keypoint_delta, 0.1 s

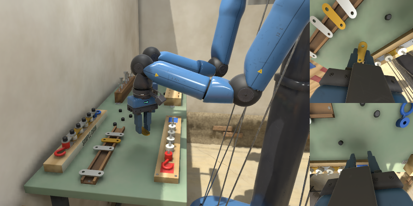R -12 378 919, 1 100 -1, -3 1 100, 38. L -40 377 722, 0 100 0, 84 1 54, 24. Base. Camera 452, 0 36 93, 100 -1 0

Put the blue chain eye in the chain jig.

R473508554491501503506500502 L544496528484500481520501517 B500500500
